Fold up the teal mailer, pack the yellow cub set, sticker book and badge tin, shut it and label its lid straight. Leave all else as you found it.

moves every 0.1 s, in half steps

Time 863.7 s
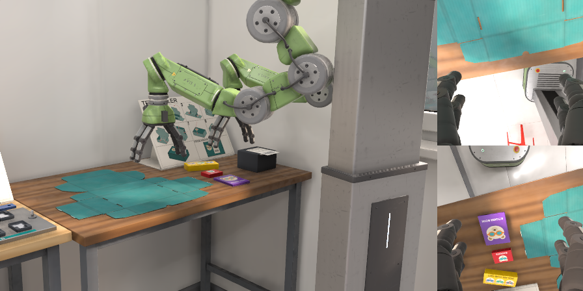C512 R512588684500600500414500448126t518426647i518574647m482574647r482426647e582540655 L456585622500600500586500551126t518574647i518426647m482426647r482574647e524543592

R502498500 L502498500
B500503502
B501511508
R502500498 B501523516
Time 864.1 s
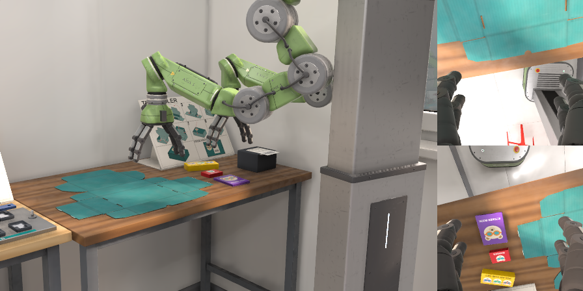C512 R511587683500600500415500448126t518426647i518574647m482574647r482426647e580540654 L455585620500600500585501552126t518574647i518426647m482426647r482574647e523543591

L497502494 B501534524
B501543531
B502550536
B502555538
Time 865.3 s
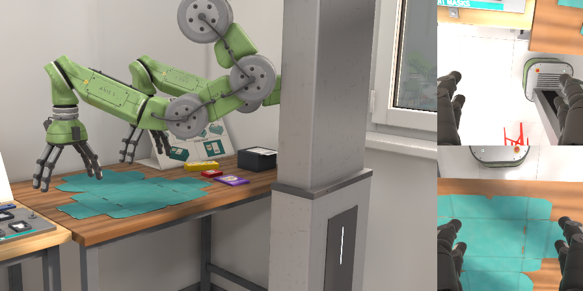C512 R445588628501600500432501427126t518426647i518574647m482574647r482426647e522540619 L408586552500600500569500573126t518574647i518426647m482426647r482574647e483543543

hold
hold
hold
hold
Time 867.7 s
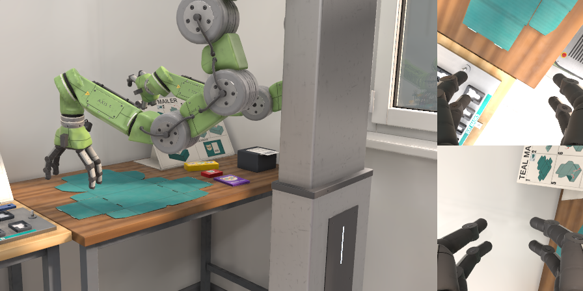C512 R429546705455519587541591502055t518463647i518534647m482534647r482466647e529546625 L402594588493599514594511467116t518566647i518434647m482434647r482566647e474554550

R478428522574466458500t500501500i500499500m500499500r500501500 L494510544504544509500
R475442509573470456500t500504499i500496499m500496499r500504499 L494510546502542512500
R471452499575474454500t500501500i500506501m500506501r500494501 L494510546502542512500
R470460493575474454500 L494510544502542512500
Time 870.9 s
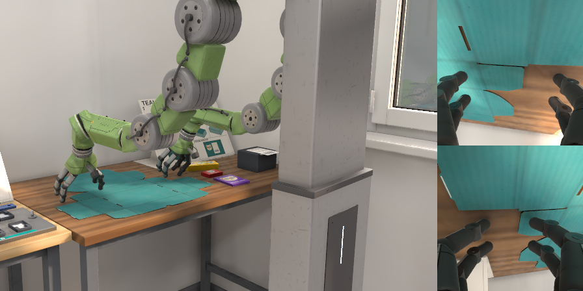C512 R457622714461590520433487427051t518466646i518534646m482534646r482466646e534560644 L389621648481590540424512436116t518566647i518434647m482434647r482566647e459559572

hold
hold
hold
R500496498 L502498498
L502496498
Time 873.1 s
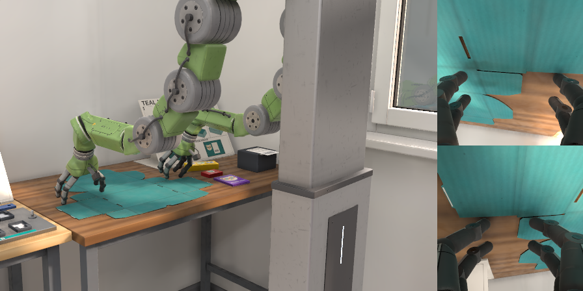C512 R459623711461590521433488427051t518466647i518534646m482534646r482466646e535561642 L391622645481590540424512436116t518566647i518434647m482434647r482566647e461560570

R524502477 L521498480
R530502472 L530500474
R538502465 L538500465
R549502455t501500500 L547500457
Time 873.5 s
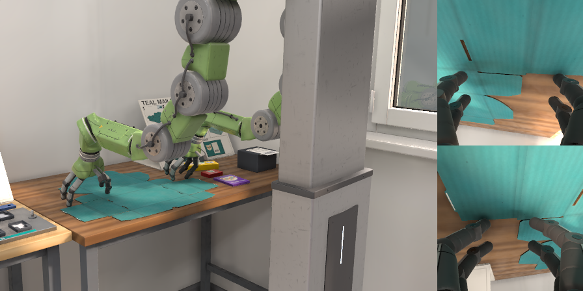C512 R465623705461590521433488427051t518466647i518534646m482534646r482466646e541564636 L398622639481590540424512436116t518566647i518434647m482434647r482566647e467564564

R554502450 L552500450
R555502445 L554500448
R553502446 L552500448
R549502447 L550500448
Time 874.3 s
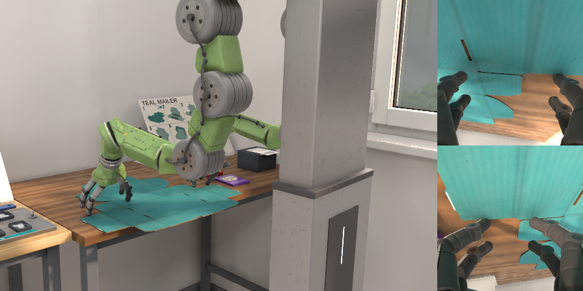C512 R484623687461590521433488427051t518466646i518534646m482534646r482466646e559568616 L416622621481590540424512436116t518566647i518434647m482434647r482566647e487569546

R522502478 L520500478
R512502488
L504500497
Rt501499500
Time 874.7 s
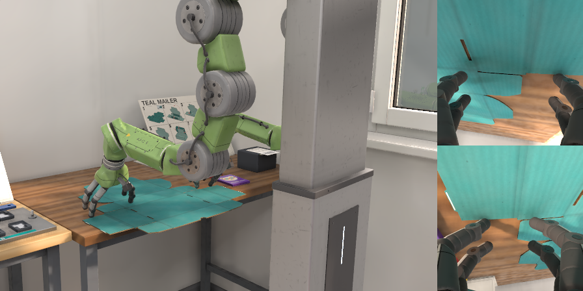C512 R487623684461590521433488427051t518466646i518534646m482534646r482466646e561568613 L419622618481590540424512436116t518566647i518434647m482434647r482566647e490569544

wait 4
L502500500t501500499
Rt500499501
hold
hold
R497468505495496507500 L532474498500498502500
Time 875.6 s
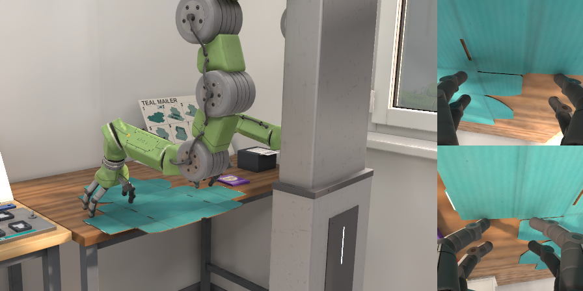C512 R487623684461590520433487427052t519466647i518534646m482534646r482466646e561568613 L419622618481590540424512436116t519566646i518434647m482434647r482566647e490569544

R494438511488492514500t500498500 L569450498499498506500t500500501
R493442516480488524500t499500500 L603460494499496508500
R497470515471482532500 L625488492500496510500t499500501
R495484517468480536500 L634504490500496510500
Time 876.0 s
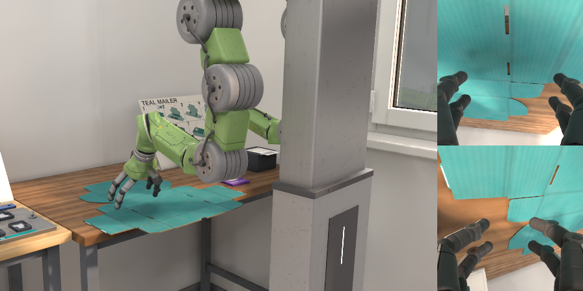C512 R485613687444583501445463425052t518465647i518534646m482534646r482466646e558566618 L441616617473589538426506433116t519566647i518434647m482434647r482566647e500568532

R493488518470480536500 L634508490500496510500
R493490516470480536500 L630510489500496510500
R492490514468480536500 L618514491499496508500
R492490514470480536500 L578530494499498504500
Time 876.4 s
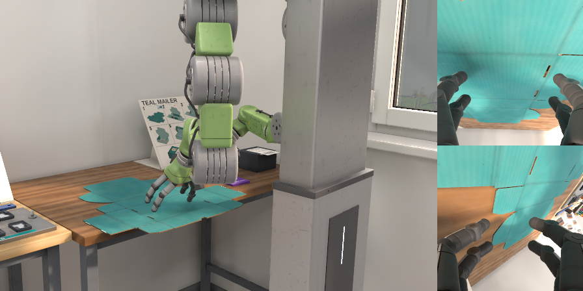C512 R482611689426562474469435430052t518465647i518534646m482534646r482466646e554565631 L467618615466587536428500431116t518566647i518434647m482434647r482566647e496564516

R492490514470480536500 L536544498500500502500
R493490516470480536500 L510540498
R493490516469480534500 L504526497
R494492511471482532500 L502518498
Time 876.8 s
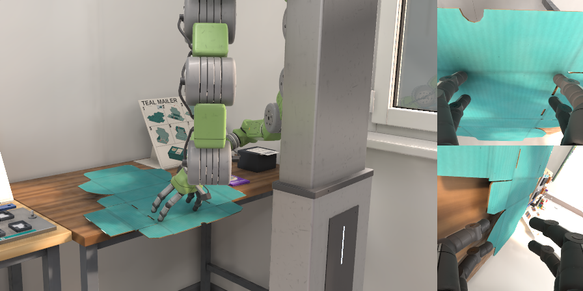C512 R480608692419534452498417445052t518465647i518534646m482534646r482466646e550561650 L469626615465586536428500431117t518566647i518434646m482434647r482566647e494565516

R494494511475484529500 L502516498
R486494499482484522500 L500512498t501499500
R471494477493484507500e469468544
R460496456502484498500e469488499 Le500508502
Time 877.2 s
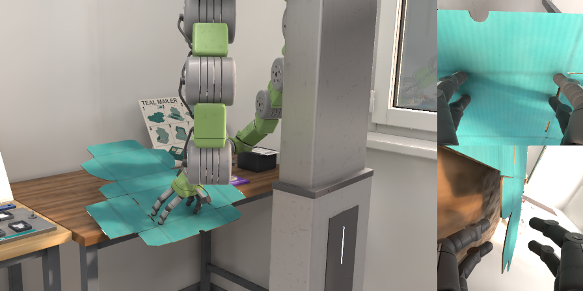C512 R477607691422518441514412455052t518465647i518534646m482534646r482466646e545552667 L469628615465587536428500431117t519566647i518434646m482434647r482566647e494565516

R456498449505484495500e471500483
R456500447505482495500
R457500451507482493500 Lt500499500
R457502451507480493500
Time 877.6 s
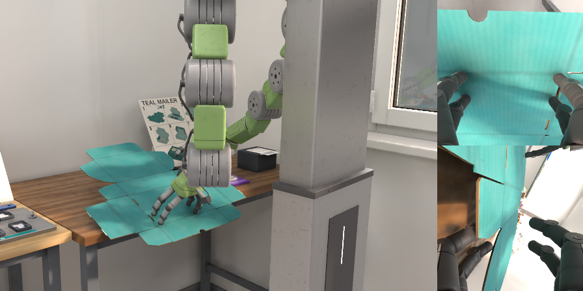C512 R468607680431523432516413453052t518465647i518534646m482534646r482466646e539552663 L469627615465586536428500431117t519566647i518434646m482434647r482566647e494566516

R458502449507480493500
R466502457505482495500
R484500477
Li500501501
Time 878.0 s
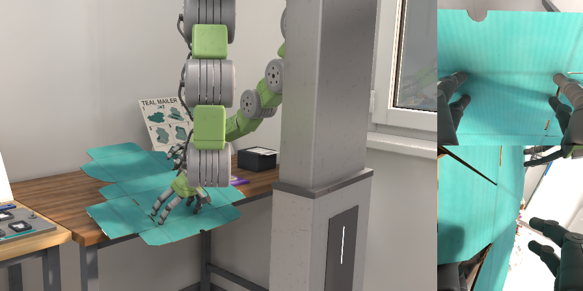C512 R462608672440528425519414452052t518465647i518534646m482534646r482466646e533551661 L469627615465587536428500431117t519566646i518433646m482434647r482566647e494566516

hold
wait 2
R502500498 Li500501500
hold
R502500500
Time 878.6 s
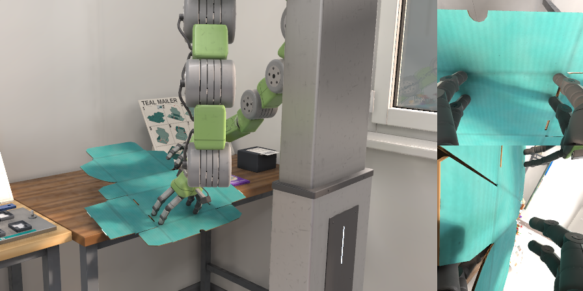C512 R462608672440528425519414452052t518465647i518534646m482534646r482466646e533552661 L469627615466587536428500431116t519566646i518434647m482434647r482566647e494566516

Lt499500500
hold
hold
L492468510497500496500
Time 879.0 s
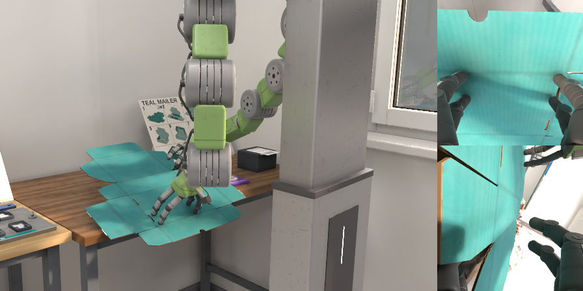C512 R462608672440528425519414452052t518465647i518534646m482534646r482466646e533551661 L469627615466587536428500431116t518566646i518434647m482434647r482566647e494566516

L478440522493500495500
L461446542493500493500
L451474553493500493500t501500500
L455504547495500495500i500499500
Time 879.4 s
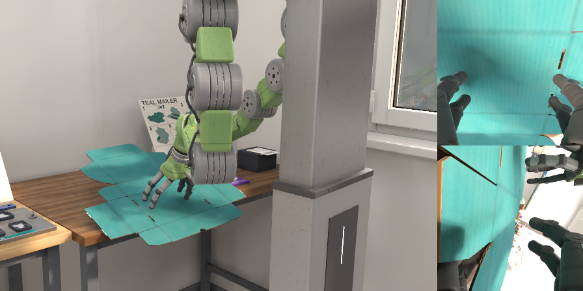C512 R462608672440528425519414452052t518465647i518534646m482534646r482466647e533551661 L460618624470590532428501431115t518566646i518434647m482434647r482566647e496568527

R502498498502500502500 L471524530
R503500493507498507500r500501500 L486524513
R506502489511498514500 L496514503
R508502488513498516500t501501499 L500514498i500501500
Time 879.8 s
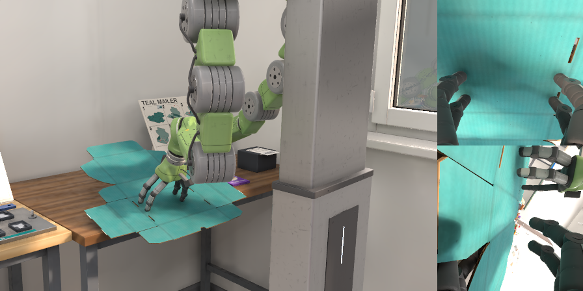C512 R463609671439528426525418448052t518465647i518534646m482534646r482463647e534553660 L458622627471590531428500431117t519567646i518433647m482434647r482566647e495569533

R508504488513496516500r500504500 L500518498502500502500t499499501
R506504489515496518500 L500520498
R506506489513496518500r500507500 L497524496502498502500
R506506487513498518500t500503500i500496500m500496500r500507499 L497528496
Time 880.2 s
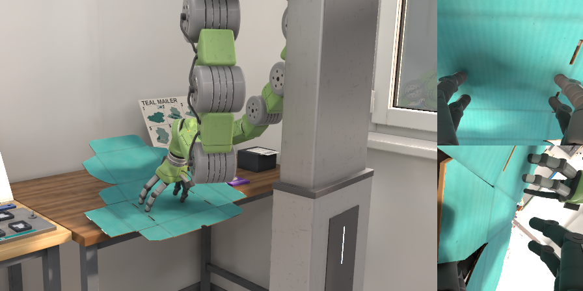C512 R464609670437529428535427441052t519465646i518534646m482534646r482460647e537556656 L458622627470590532428500431118t518567646i518434646m482434647r482566647e495569533

R508504486516496520500t500508499i500489498m500489498r500513498 L497530496503500504500
R517498481522488531500t500514498i500482496m500482496r500521496 L499528494505500505500t501497501
R526492473530480543500t500514497i500484496m500484496 L499524494507500507500
R531494470535476547500t500511498i500491498m500491498r500512498 L501524494510500508500
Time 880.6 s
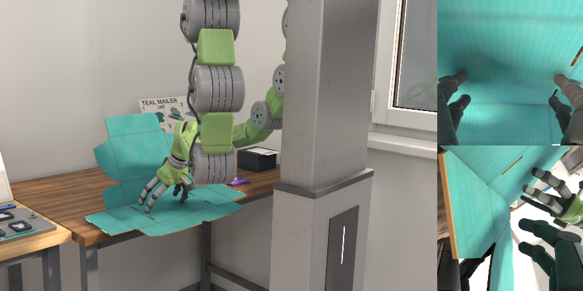C512 R469609666437526427557451434029t519472646i518517643m482517643r482475645e540559651 L458623627467588535428500431118t518567646i518434646m482434647r482566647e495569531

R533496470537476546500t500508499i500498501m500498501r500503500 L503522491512500512500t501497501i500501501
R535500469538478542500t500505500i500503502m500503502r500497502 L502522489520500519500
R535504469539482538500t499504500i500505502m500505502r500495502 L504522489525500524500t502496502i500501502
R534508472534484532500t499504500i500503502m500503502r500500501 L506518489527500526500
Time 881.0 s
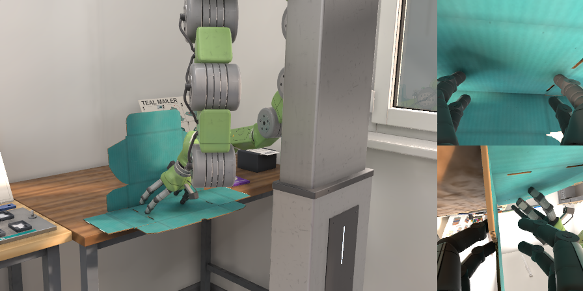C512 R476609660440529426575490435030t518473647i518519645m482519645r482472646e545564644 L459623627456577546428500430119t517567647i518432646m482434647r482566647e495568523

R532510474529484527500t500503500i500503501m500503501r500501500 L506518487527500526500i500503502
R529514479524486520500i500502501m500502501 L506520489525500524500
R527516481523488514500r500500499 L504520489522502520500i500505502
R525518481521490513500t500504499i500502501m500502501 L503518491515502514500
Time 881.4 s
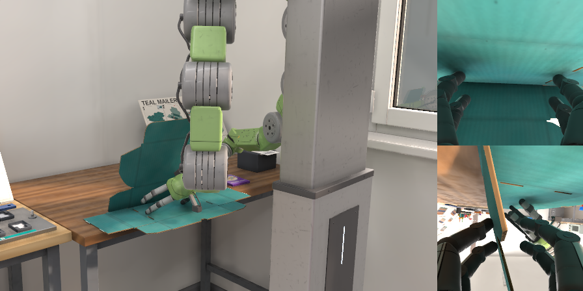C512 R482612656442534426581513443034t518471647i518521646m482521646r482474646e549566638 L460623625444559558428501430119t517566647i518431647m482434647r482566647e492567515

R521520482520492511500t500501500i500507501m500507501r500499501 L501518494507502507500t503497500i500506501
R517520483518496511500t500495499i500512501m500512501r500493501 L501518496i500506501
R513520483516498509500t501494499i500511500m500511500r500493501 Lt504496500i500506501
R510518486511500506500t501495498 Li500506501
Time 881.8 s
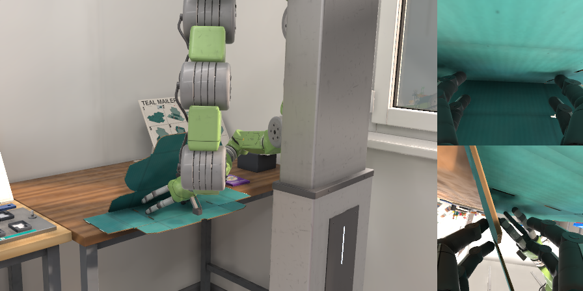C512 R485615653441539429581527448052t518464647i518532647m482532647r482468647e552568631 L460623626443556560428501431119t517568646i518433646m482434647r482566647e491567514

hold
R495496505491500494500t500502499 Lt504494501i500506501
R485482517479500485500t500504500 L499516494498500498500i500507502
R476478523473504483500 L495516495490500492500t504493502
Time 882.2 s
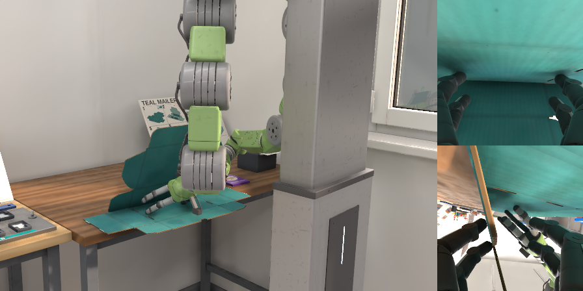C512 R483613655443536426582518445055t519463646i518534646m482534646r482466647e551568633 L460623626444557560428500431119t518568646i518433646m482434647r482566647e491567514

R472480523471510483500t500505500 L493518497483498485500
R469482522472514481500 L494518499478498480500
R467486520471514477500t500503500 L492518501475500476500t503493502i500509503
R467488522469514473500t500502500 L492520501473500472500
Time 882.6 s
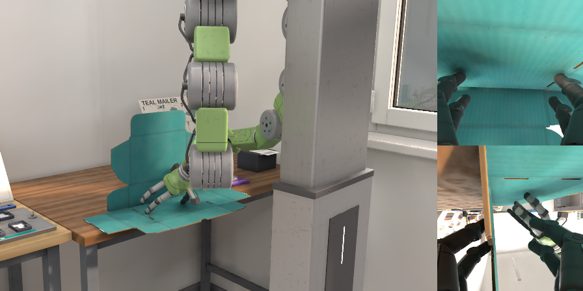C512 R477610659441529425577493436051t519467646i518534646m482534646r482466647e547565641 L459623627453574549428500431119t519567646i518432646m482434647r482566647e494568519

R470492524468512471500 L492520501473500474500t503492502
R479496518480506481500 L496520499483500483500i500509502
R491498508493502493500t500501501 Li500510502
Rt500499501
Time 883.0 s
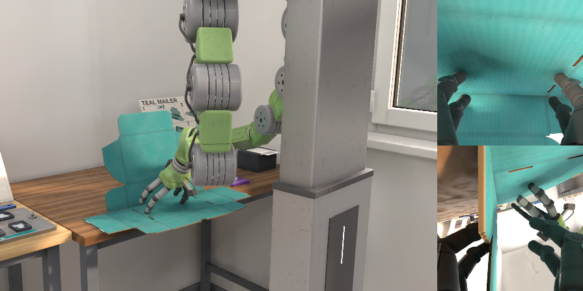C512 R474609662441526424573476435050t519467647i518534646m482534646r482465647e543562647 L458623627461583541427500431119t519567646i518432646m482434647r482566647e495568526

Lt502491502
Rt500499500 Li500511503
Rr500502499
R502500502500504500500 Lt502490502
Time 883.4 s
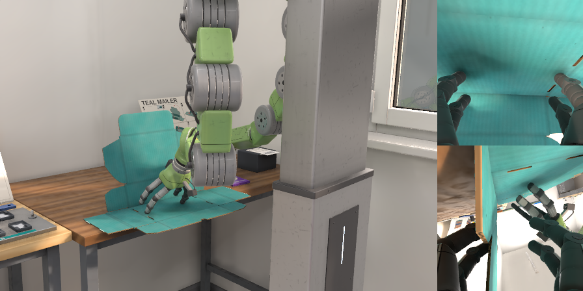C512 R474609662440526424572477435051t519466647i518534646m482534646r482465647e543562647 L458623627461582541427500431119t519567646i518432646m482434647r482566647e495568526

R522504518494522501500 Li500512503
R540510533492538501500r500502500 Lt501490502
R547514536504538499500 Li500513503
R541516527519526495500 Lt501490502
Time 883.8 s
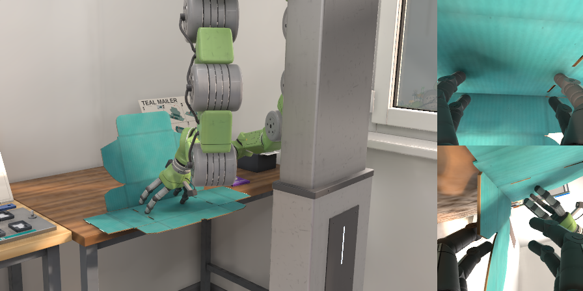C512 R480611668426525438558476422052t519466647i518534646m482534646r482466646e551565641 L458623627461582541427500431119t519567646i518432646m482434647r482566647e495568526

R530514511534508488500
R521510492540494485500 Li500514503
R520498466531490490500r500499500 Lt501489502
R523490445518492499500r500499500
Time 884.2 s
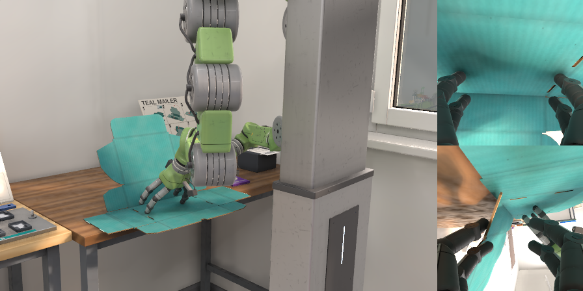C512 R486613667428545447556491417053t519464647i518534646m482534646r482467646e555568630 L458623627461582541428500431119t518567646i518432646m482434647r482566647e495568526

R518490432514492508500 Li500515503
R504496430514490512500t500503499
R483498436516490507500 Lt502488502
R462500446515492503500 L501518494500500500500i500516503
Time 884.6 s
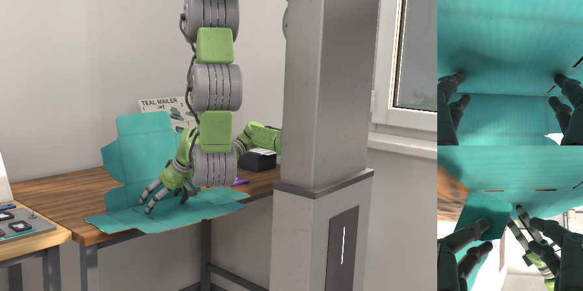C512 R487611654429547448561504420052t519465646i518534646m482534646r482466646e560569616 L458623627461582541428500431119t518567646i518432646m482434647r482566647e495568526

R444502459518494499500t500502500
R439504474522496496500 Li500516504
R453504488518494501500
R481502495513494502500 Lt502488503i500516504
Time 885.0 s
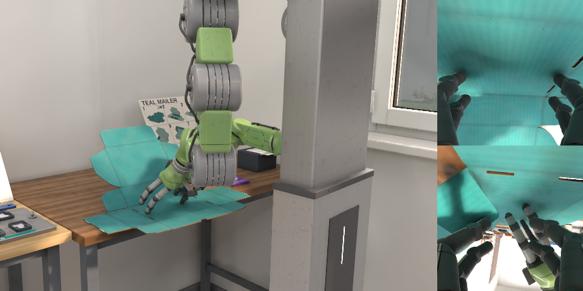C512 R476612647432555452565515425050t519468646i518534646m482534646r482466646e561569613 L458623627461582541428500431117t518566646i518433646m482434647r482566647e495568525

R527488493510504488500
R565474486513514471500 L499516496498500498500i500517503
R564478472524516463500t499499500 L496498499490504490500
R542492462534512461500t500499500 L491480506480510481500
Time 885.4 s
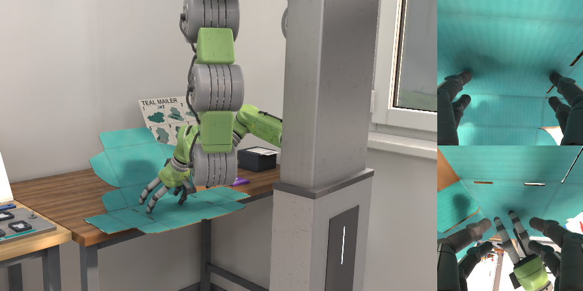C512 R487609643441574467561513422051t518467646i518534646m482534646r482466646e567567604 L458623627466586537426500432098t519558649i518444649m482434647r482566647e496569527

R523504457540510464500 L478478524476508478500i500508501
R513508457545508468500 L468486536473504476500t499506498i500491498
R513512457545508468500t500499500 L462498539473502476500t499510498i500487498
R514512455545508470500 L462506537476502480500t499510498i500487498
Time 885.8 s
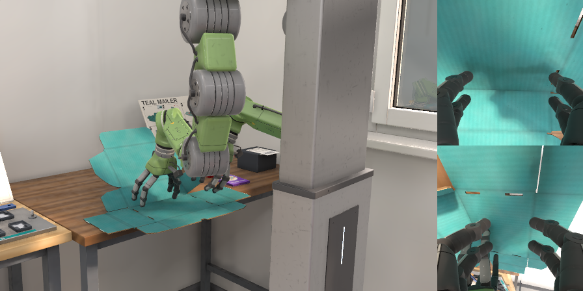C512 R491611635461592497560524424051t518466646i518534646m482534646r482466646e582563601 L452621634482596522424501435107t519562648i518439648m482434647r482566647e491568546

R524514443546506475500 L476514525483500487500
R534516431544506484500 L490522510i500497499
R549522424536504498500 L498526500498500498500
R558528425526502510500 L502524498
